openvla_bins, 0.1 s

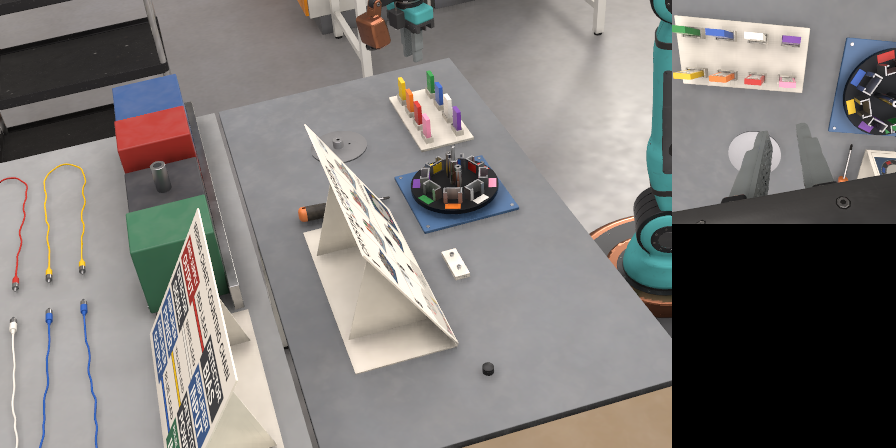R 169 -377 1960, 12 78 62, 53 47 -70, 25. Camera 2041, -12 -78 -62

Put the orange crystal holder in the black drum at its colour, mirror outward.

127 123 141 125 105 109 57
